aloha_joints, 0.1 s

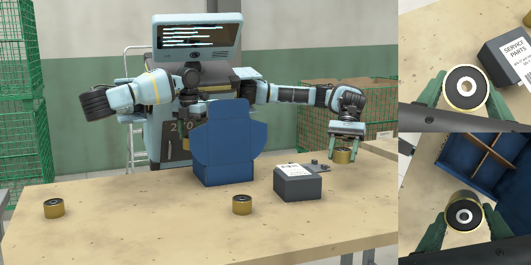R joints 124 28 -75 127 -75 100 -33, 343 -80 164, -1 1 -100, 72 69 0, 58. L joints 104 69 -71 94 -77 59 -27, 594 355 113, 43 -48 -76, -74 -67 0, 58. Torso joints 387. Base. Camera 1613 -429 501, -93 28 -24, 29 96 -3
[1.823, 1.202, -1.243, 1.644, -1.347, 1.037, -0.477, 0.52, 2.173, 0.494, -1.317, 2.216, -1.306, 1.741, -0.578, 0.52, 0.387, 0.000, 0.000, 0.000]

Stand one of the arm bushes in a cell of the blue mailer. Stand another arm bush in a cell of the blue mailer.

[1.745, 1.277, -1.251, 1.672, -1.343, 0.962, -0.502, 0.27, 2.172, 0.492, -1.315, 2.215, -1.306, 1.739, -0.577, 0.27, 0.387, 0.000, 0.000, 0.000]
